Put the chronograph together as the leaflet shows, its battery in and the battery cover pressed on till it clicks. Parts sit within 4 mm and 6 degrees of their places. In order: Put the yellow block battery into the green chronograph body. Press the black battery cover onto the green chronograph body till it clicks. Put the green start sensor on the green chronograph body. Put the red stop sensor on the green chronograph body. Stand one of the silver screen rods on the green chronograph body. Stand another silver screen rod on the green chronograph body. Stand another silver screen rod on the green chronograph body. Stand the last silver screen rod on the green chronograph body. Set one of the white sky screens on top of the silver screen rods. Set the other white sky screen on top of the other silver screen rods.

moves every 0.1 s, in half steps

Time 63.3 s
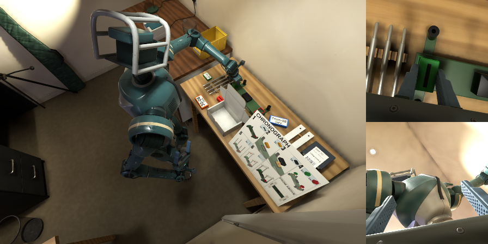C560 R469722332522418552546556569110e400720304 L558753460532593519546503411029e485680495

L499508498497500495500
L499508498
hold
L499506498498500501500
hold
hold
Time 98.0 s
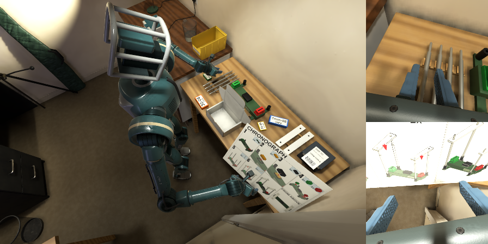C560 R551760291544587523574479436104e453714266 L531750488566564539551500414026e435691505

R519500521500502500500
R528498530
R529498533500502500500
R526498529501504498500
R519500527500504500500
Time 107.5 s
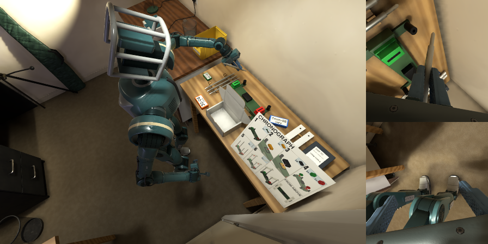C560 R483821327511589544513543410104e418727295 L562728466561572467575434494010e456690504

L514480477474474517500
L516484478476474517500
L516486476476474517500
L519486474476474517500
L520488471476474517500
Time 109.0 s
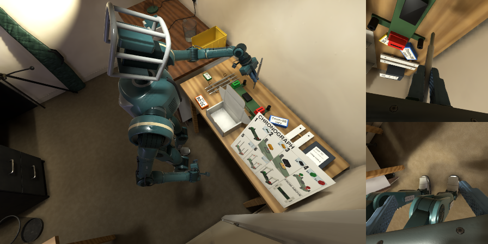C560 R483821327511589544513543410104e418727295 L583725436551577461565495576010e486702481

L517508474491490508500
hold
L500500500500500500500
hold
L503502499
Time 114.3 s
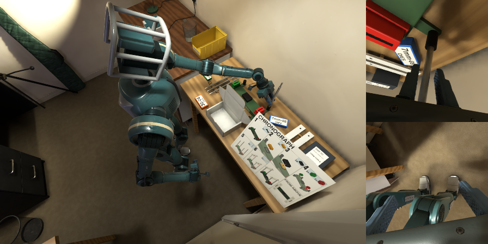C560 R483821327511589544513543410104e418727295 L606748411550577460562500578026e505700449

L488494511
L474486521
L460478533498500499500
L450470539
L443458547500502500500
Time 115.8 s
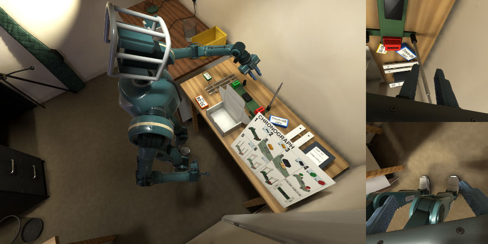C560 R483821327511589544513543410104e418727295 L580712435560575474575458551026e487697485

L476446528528518484500
L470462535528518484500
L461480542530518486500
L456492547531518489500
L455498549533518489500
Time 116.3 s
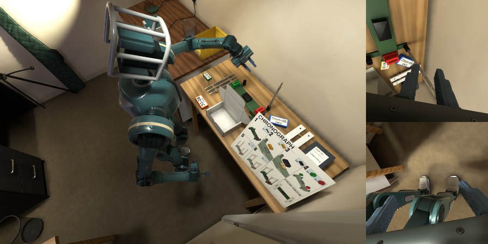C560 R483821327511589544513543410104e418727295 L571703444566573483574438524026e478690495

L454500551533516489500
L454500551532516491500
L453500550533516494500
L453500550533516494500
L453500548533516496500
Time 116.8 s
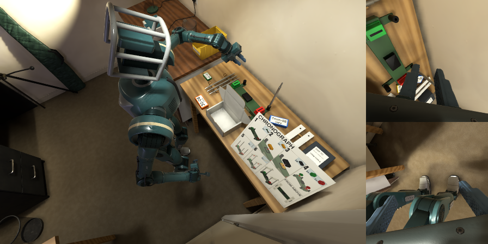C560 R483821327511589544513543410104e418727295 L559703458570571495571430492026e463680506

L456504547535516496500
L461516542534516498500
L468532536535516503500
L474548528534516505500
L480558523534514507500
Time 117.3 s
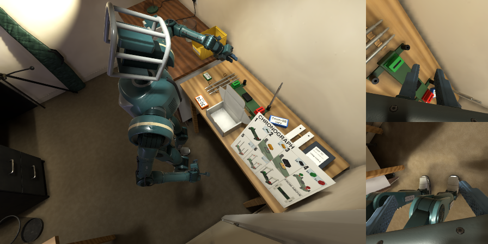C560 R483821327511589544513543410104e418727295 L549709468570571506567437461026e452670511

L483562522534514507500
L483562522534514507500
L483562522534516507500
L481562519533514508500
L483560520535514509500
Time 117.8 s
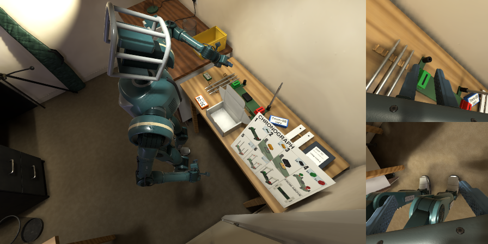C560 R483821327511589544513543410104e418727295 L544725473568571519563457435026e451673510

L483560520536514507500
L483560522534516507500
L481560521534516507500
L483560520534514507500
L484558518534514507500
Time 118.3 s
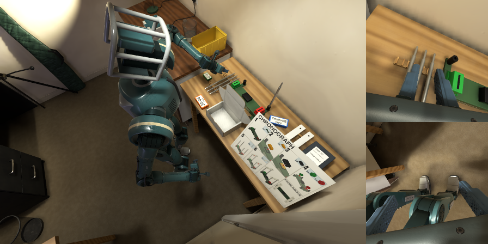C560 R483821327511589544513543410104e418727295 L540741478567568531554485418026e451679509

L486550517528512505500
L488538513522510505500
L494520506511506504500
L497508503
hold
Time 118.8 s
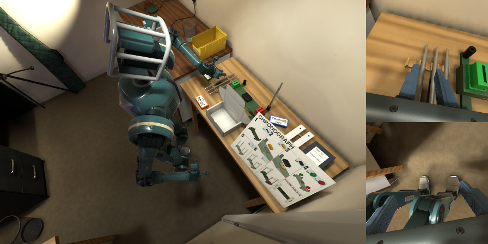C560 R483821327511589544513543410104e418727295 L538749481567564537548500412026e451683508

hold
L508520507500500500496
L517540514
L520556517
L520558515
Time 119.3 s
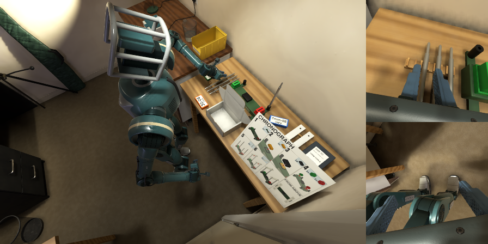C560 R483821327511589544513543410104e418727295 L540756484567564537548500412022e452687506

L514554509
L509542505
L503528503
L500518500
L500510500
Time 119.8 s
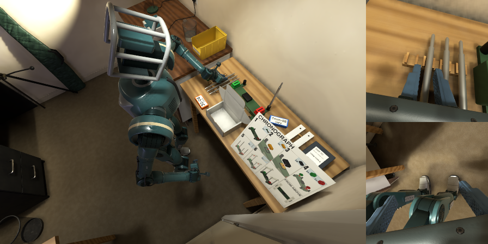C560 R483821327511589544513543410104e418727295 L542767485567565537548500412022e453693503

L500504500
hold
hold
L500498500501500498478
hold
L500500500
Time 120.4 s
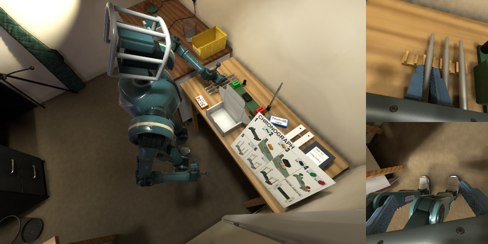C560 R483821327511589544513543410104e418727295 L542767485568564537548500412013e453694503

hold
hold
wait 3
L500484500
L500466500497500501500
L505442497494498500500
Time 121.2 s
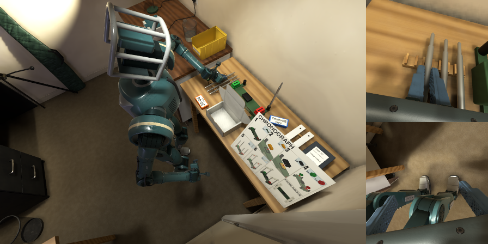C560 R483821327511589544513543410104e418727295 L542764485567564537548500412010e453692504

L511430493485498500500
L519434487475496498500
L526444483468494500500
L529452480464494501500
L529454480463494499500
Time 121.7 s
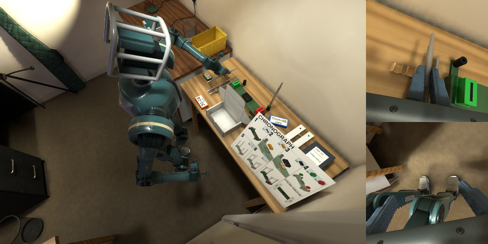C560 R483821327511589544513543410104e418727295 L547748482566571524552481417010e453682507

L529454480463494499500
L529456480463494499500
L529454480462494500500
L528456478462494500500
L530452478463494499500
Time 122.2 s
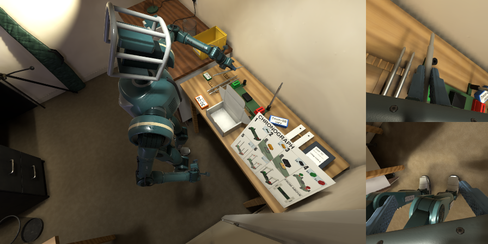C560 R483821327511589544513543410104e418727295 L555736476565576503556454431010e454678509

L529454480463494499500
L529452480463494499500
L528454479462492500500
L530454478463492503500
L533462475463494503500
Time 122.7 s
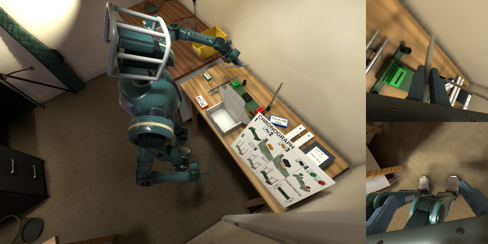C560 R483821327511589544513543410104e418727295 L563724471566573482560435455010e457677508

L536472472464494507500
L540484467465494512500
L541492463467494517500
L539498458469494519500e555522473
L536500455470492522500e556520470
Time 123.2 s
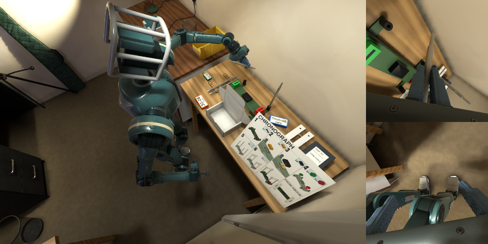C560 R483821327511589544513543410104e418727295 L573720462559572463570432480010e469684503

L530500451472492522500
L525500447473492525500
L518500443474494528500
L507500439478494529500
L496500440480492529500
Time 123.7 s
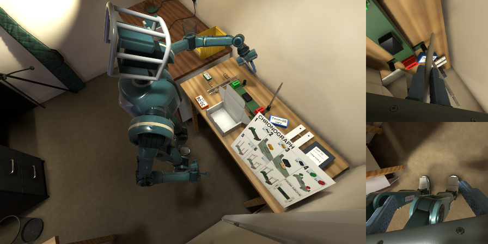C560 R483821327511589544513543410104e418727295 L579720448545574450585448499010e482688494

L487504441481492532500
L481508441483492532500
L477512442485490533500
L472514445487490534500
L469514446489492534500
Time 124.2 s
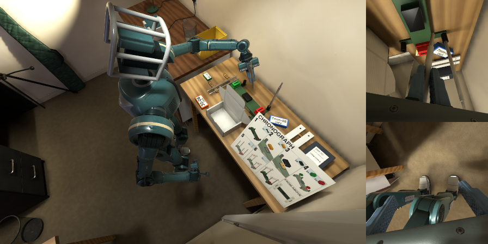C560 R483821327511589544513543410104e418727295 L574723432527577442596476513010e488690488

L468516448489492534500
L472514455490492530500
L478510464493494523500
L490504480496498513500
L496502492
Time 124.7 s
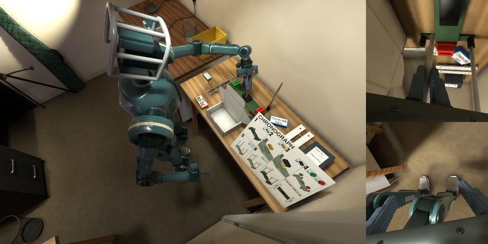C560 R483821327511589544513543410104e418727295 L568726422513577437598500520010e491692484

L500500500500500500500
hold
L501502498
L504510482
L508520461e514504481
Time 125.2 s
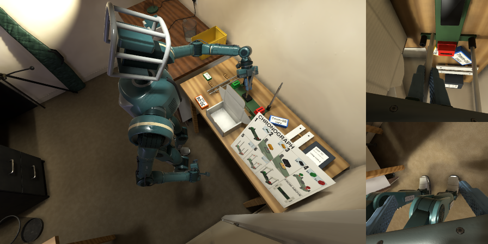C560 R483821327511589544513543410104e418727295 L568726421513577437598500520010e492692483

L511532439503500499500
L516536425
L511534420
L506526422
L499514424502498501500
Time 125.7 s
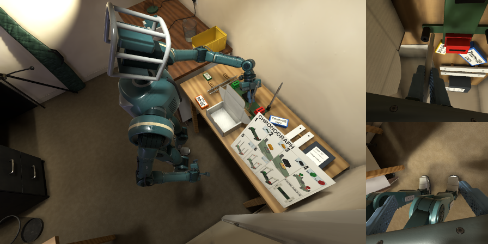C560 R483821327511589544513543410104e418727295 L571734402513577438598499520010e498696472

L495508431
L496508455
L497514482
L499510497
hold
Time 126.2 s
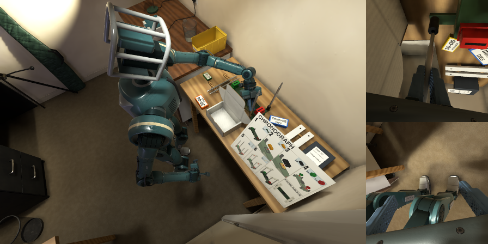C560 R483821327511589544513543410104e418727295 L570737392513578439598499521010e500698467

hold
L500500500498502499500
L499502502496502499500
L500506500
L500508500
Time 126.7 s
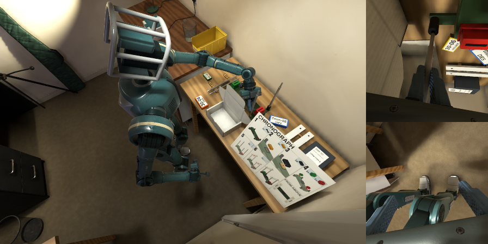C560 R483821327511589544513543410104e418727295 L570738392513577437598499520010e499698467

L500508500
L499510502
L500510500
L500510500
hold
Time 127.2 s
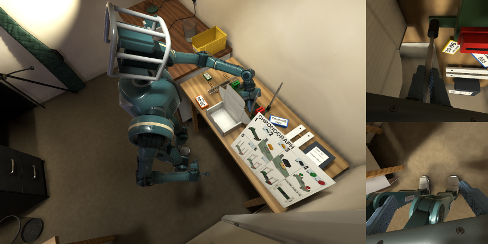C560 R483821327511589544513543410104e418727295 L570740392513577437598499520010e499699467

hold
hold
L500510500
L500522500
L499528502
L499524502
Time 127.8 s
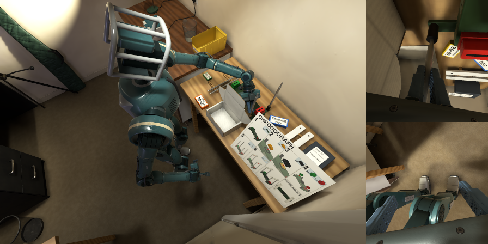C560 R483821327511589544513543410104e418727295 L570744392513577437598499520010e498701466

L500520500
L500518500
L500514500
L499510502
L499506502
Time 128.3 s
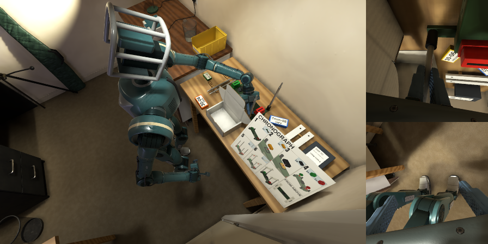C560 R483821327511589544513543410104e418727295 L570748392513577437598499520010e498702465

hold
hold
L499506502502500501516
hold
hold
hold
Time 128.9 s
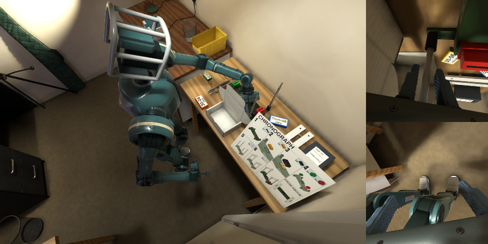C560 R483821327511589544513543410104e418727295 L570749392513577438598499520026e498702465

hold
hold
hold
hold
hold
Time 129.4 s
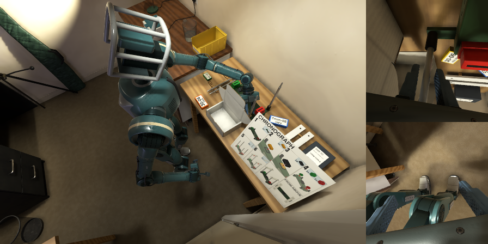C560 R483821327511589544513543410104e418727295 L570749392513577438598499520026e498702465

hold
L498494514
L494486532
L490476549498500499500
L487470561e479484552
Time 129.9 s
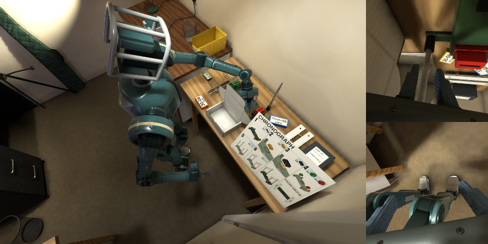C560 R483821327511589544513543410104e418727295 L568745400514577437598499520026e496701469

L485460573501500498500
L486454577503502497500
L488466576510506488500
L494484572519510479500
L496496564523512474500
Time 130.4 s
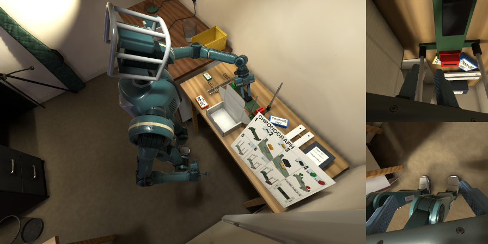C560 R483821327511589544513543410104e418727295 L565737419519580444598486514026e489696483

L497500556525512474500
L492504552525512474500
L490504549524514476500
L487504548524516476500
L485502546526516477500
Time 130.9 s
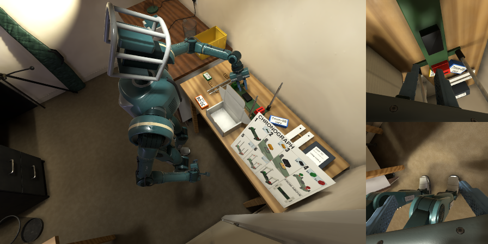C560 R483821327511589544513543410104e418727295 L563738432532586459593463496026e482692492

L482502544526514477500
L480502542526514477500
L476502541526516479500
L475502538528516479500
L475502538528514479500
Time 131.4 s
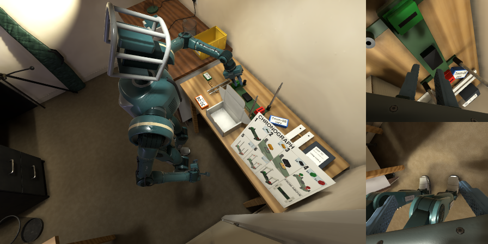C560 R483821327511589544513543410104e418727295 L557738443545586475582449473026e472687500

L474504536529514480500
L474504536529514482500
L474506534530514484500
L474506534532512485500
L475508532532512485500
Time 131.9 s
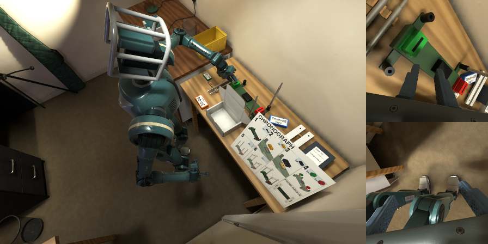C560 R483821327511589544513543410104e418727295 L550739452556582492569448449026e464683505

L477508533532512485500
L477510533533512488500
L479510531535512488500
L479512533535510490500
L481514532536510493500
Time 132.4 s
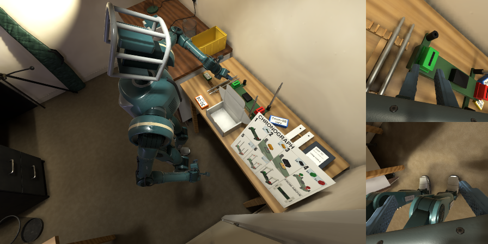C560 R483821327511589544513543410104e418727295 L545742461565576510557461428026e459681507

L483516534535508495500
L485518533537508497500
L487520536536508499500
L490522539537508501500
L492524539537508503500
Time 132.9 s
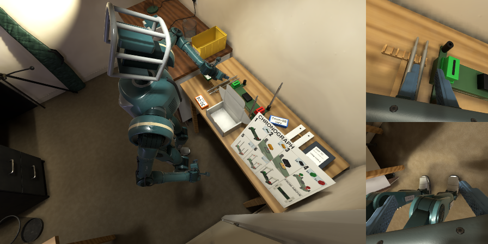C560 R483821327511589544513543410104e418727295 L541747470567568529550486415026e457682507

L493522534530506503500
L496518526524504504500
hold
L501504504
L499500502500500500500
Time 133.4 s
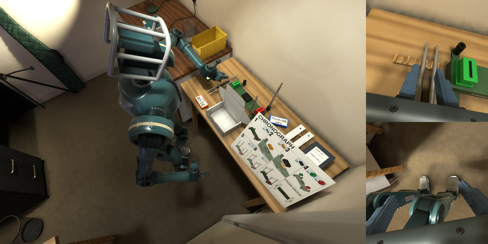C560 R483821327511589544513543410104e418727295 L540750474567565536548500412026e458684506

hold
L502502501500500500496
L509520505
L517538512
L522554517503500499500e517522487
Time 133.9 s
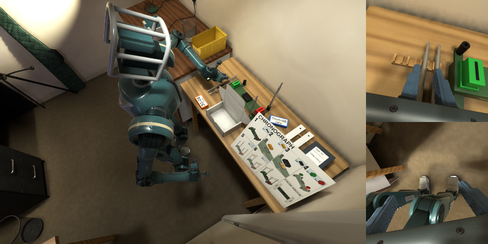C560 R483821327511589544513543410104e418727295 L543755476567565536548500412022e458686505

L522560516
L518552510
L509542505
L503528503
L500518500
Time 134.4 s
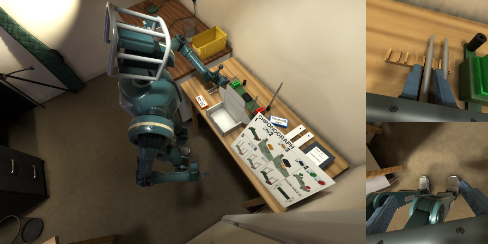C560 R483821327511589544513543410104e418727295 L546766478567564537548500412022e461692502

L500510500
hold
hold
hold
L500498500500500500478
hold
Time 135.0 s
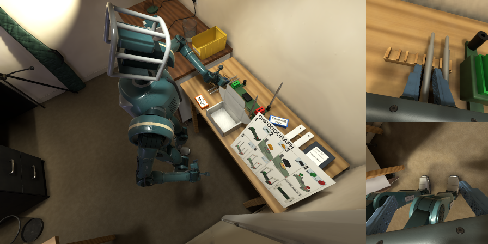C560 R483821327511589544513543410104e418727295 L546767478567564537548500412015e462693501

L500500500
hold
hold
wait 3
L500484500
L500462500498498499500
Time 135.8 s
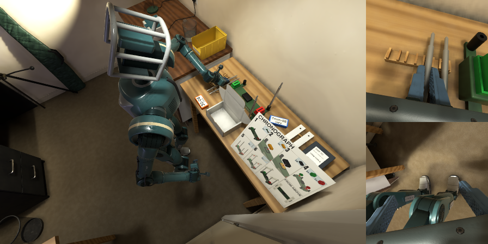C560 R483821327511589544513543410104e418727295 L546765478567564537548500412010e461692502

L500436500494494498500
L501424498489490496500
L501422498482484492500
L501430498476476488500
L501436498475474488500
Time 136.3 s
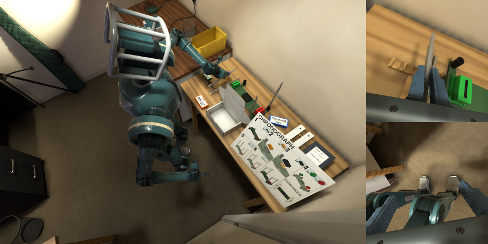C560 R483821327511589544513543410104e418727295 L546746478566565537560484421010e459684506

L501440496474474490500
L499440497472474489500
L499440496473474487500
L501440498473474487500
L501440498472474489500
